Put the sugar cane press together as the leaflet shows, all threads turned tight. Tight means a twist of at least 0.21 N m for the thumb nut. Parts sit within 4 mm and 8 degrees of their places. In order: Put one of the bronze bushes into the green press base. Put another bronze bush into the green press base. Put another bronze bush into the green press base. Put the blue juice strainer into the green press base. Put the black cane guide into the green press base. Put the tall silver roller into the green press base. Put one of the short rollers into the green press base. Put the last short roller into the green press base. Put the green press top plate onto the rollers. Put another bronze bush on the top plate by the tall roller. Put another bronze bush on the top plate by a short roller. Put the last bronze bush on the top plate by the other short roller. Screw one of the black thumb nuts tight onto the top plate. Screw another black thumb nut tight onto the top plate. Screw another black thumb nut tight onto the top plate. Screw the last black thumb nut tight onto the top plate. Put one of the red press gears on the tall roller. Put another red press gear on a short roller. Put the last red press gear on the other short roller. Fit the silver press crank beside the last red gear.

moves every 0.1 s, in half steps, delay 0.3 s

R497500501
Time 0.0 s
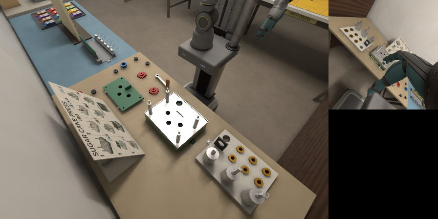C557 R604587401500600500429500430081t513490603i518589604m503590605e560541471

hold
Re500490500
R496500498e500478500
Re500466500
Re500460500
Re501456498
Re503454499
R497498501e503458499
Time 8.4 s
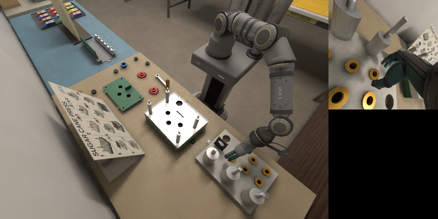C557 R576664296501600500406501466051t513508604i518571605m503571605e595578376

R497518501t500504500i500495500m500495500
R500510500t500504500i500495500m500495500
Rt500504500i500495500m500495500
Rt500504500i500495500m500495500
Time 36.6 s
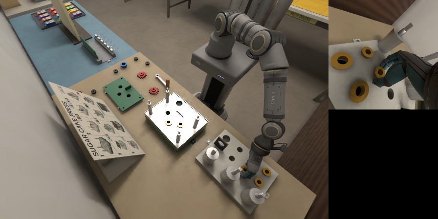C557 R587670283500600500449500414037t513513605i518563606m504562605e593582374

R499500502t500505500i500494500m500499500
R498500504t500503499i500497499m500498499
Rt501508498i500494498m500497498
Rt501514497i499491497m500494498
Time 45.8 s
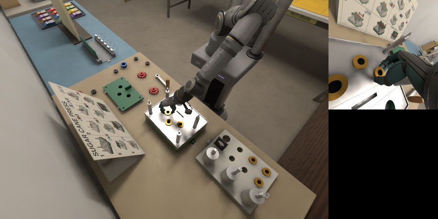C557 R503661351500600500402500518028t512517605i519557606m503556606e574558382

R497480501t501493500i500509500m500509500
R497464501t501489500i499513500m500513500
R497432503t501485500i499516500m500517500e498454536
R496400505t500487500i499515500m500515500e498436553
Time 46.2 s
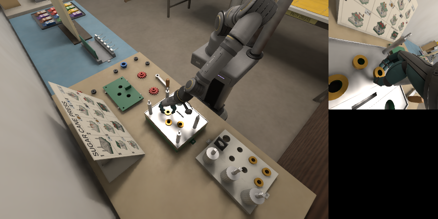C557 R503660351500600500402500518033t512515605i519560606m503560606e574558382

R489376517500504500500e495426569
R478372532500506500500
R459392559500512500500
R441420586500516500500
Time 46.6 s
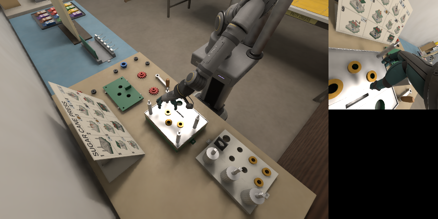C557 R503648351500600500402500518067t512499605i518579606m503579606e574552387

R422454611500522500500
R413482624500524500500
R408502631502524501500
R407516633503524499500
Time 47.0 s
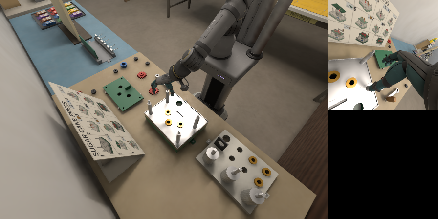C557 R496631361500600499403500525072t512497605i518581606m503581606e572541398

R407524633502526501500
R407530633500526500500
R408534631500526500500
R408536631500524500500
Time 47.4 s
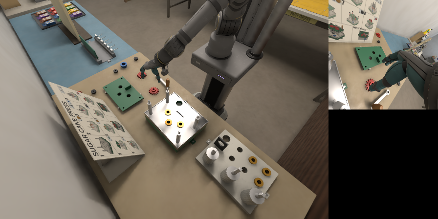C557 R481631382500600500408500538072t512497605i518581606m503581606e566539402

R410540632500524500500
R410542630500524500500
R410544630499524502500
R410546630499524502500
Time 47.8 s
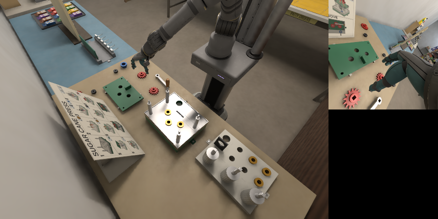C557 R466637404501600500414501551072t512497605i518581606m503581606e554543402

R411548628499524502500
R411550628500524500500
R412552626502524501500
R413556622502524501500
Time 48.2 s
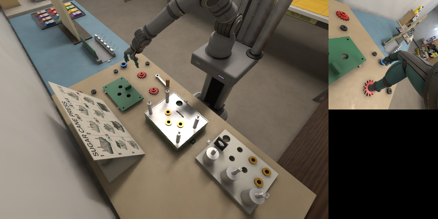C557 R451644425500600500422501563072t512497605i518581606m503581606e538551405

R422562611501520503500
R436566593499518502500
R457560562
R476548531
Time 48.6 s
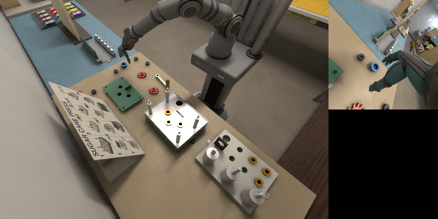C557 R436653446501600500432501573072t512497605i518581606m503581606e523563414

R489530511
R497514501
hold
hold
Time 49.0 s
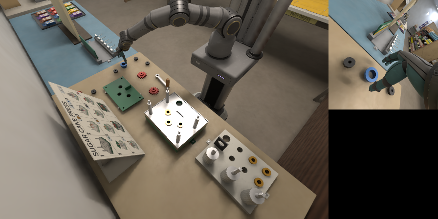C557 R429663456500600499436501577072t512497605i518581606m503581606e514576422

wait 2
R498510499t500502500i500499500m501498500
R499520497t500504500i500497500m501496500
R499532497
R499536497t500504500i500497500m500496500
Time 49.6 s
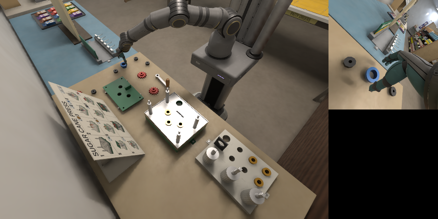C557 R429664456500600500436500577072t512497605i518581606m503581606e514578422

R500536500t500504500i500497500m500496500
R500530500m500495500
R500520500t500503500i500498500m500495500
Rt500504500i500498500m500495500
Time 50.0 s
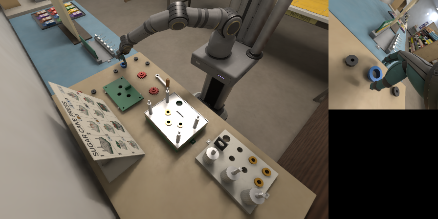C557 R428668456500600500436500577064t513501605i518578606m504577606e513581422

R500504500i500498500m500495500
Rt500504500i500498500m500495500
Rt500503500i500497500m500494500
Rt500504500m500494500
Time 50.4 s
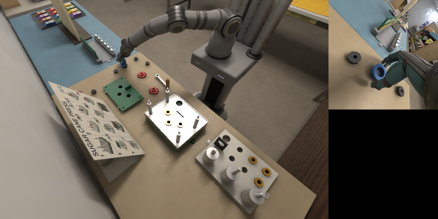C557 R428672456500600500436500577056t513505605i517575606m504571606e513584423

Ri500498500m500494500
Rt500504500i500497500m500494500
Rt500499500m500499500
Ri500497500m500500499
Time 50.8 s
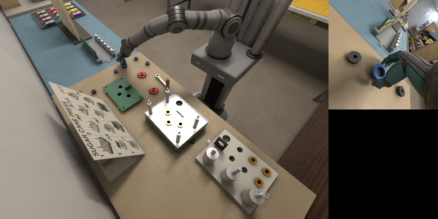C557 R428673456500600500436500577047t513509605i517572606m504564606e513585423

Ri500496500
hold
Ri500495500
Ri500494500
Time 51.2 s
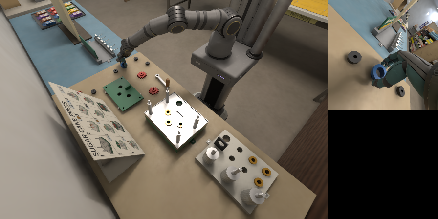C557 R428673456500600500436500577045t513509605i517569606m504563606e513585423

Ri500494500
hold
Rt501508500i500495499m500498500
Rt501516498i500492498m500495499
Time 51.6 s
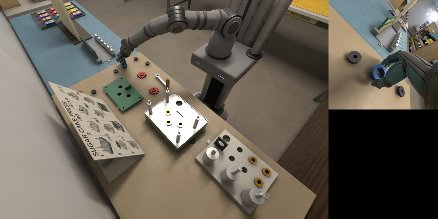C557 R428673456500600500436500577042t513508605i517563606m504563605e513585423

Rt501522496i500488496m500494498
Rt501520497i500488497
Rt501517497i499487497m500493498
Rt501514498i499489498m500494499
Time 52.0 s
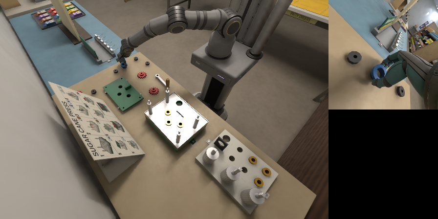C557 R428673456500600500436500577038t513510605i518562606m504561605e513585423

R500496500
R500486500
R503470497
R518448482
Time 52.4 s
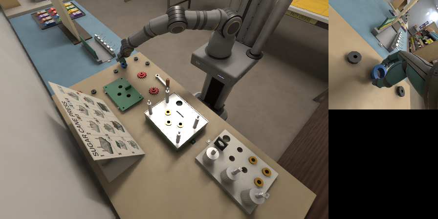C557 R428673456500600500436500577038t512510604i518561605m504561605e513585423

R537428463
R563420435500496500500
R584422416t501517498i500488498
R598428402501494498500t502519497i500487497m500493498e584398426
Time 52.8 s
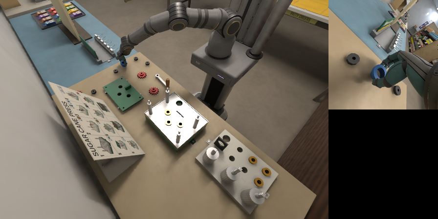C557 R430667455500600500436500577038t512510604i518561605m504561605e513581422

R606434394501494498500t502521496i499486496e595406431
R609440391501494498500
R611444392501494498500i499487497
R612446390
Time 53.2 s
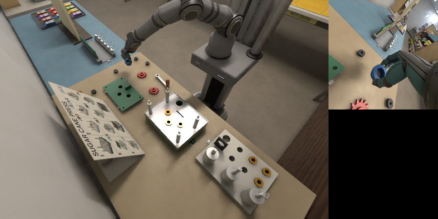C557 R443655441499600500434500575037t513510604i518561606m503560605e523565411

R610448389501494498500
R610450389501494498500
R610452389500494500500
R610454389500494500500
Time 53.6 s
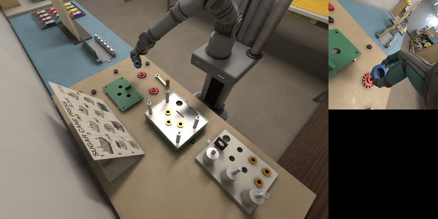C557 R461645423499600500432500573037t513511604i518561605m503560605e541552401

R611456387500494500500
R613460388501494498500e585466524
R613464386501494498500
R613470386501494498500
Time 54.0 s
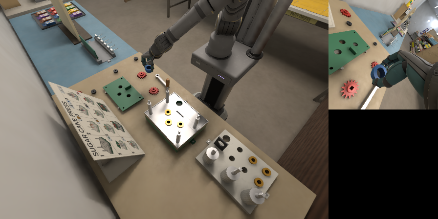C557 R480637405499600500429499570037t513511604i518561606m503560605e560544398

R611478386501494498500
R610496389500494500500
R603518395
R584554416500496500500
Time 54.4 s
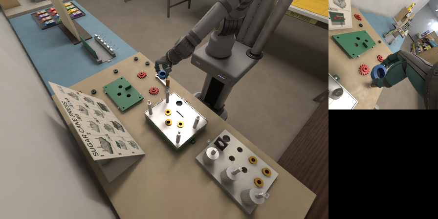C557 R499632387500600500426500568037t513511604i518561606m503560605e574539402

R562586437499496497500t500518497i499487497
R537610463t500516497i499489497m501494498
R519616480t500519497i499487497
R505596493t501521497i500486497m501493498
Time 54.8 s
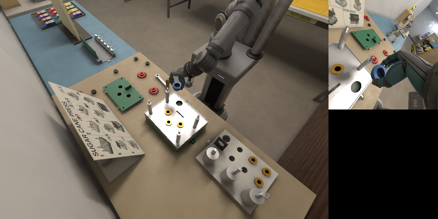C557 R515636370499600500425499566037t513511604i518561606m503560605e582540399

R501570498i500487497
R497538501
Rt501518497i499489497m500494498
Rt501515498i499491498m500495499
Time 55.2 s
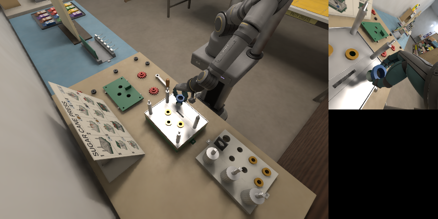C557 R519653367500600500424500565037t512510604i518560606m504560605e583550388

hold
hold
R497500501
R497504501
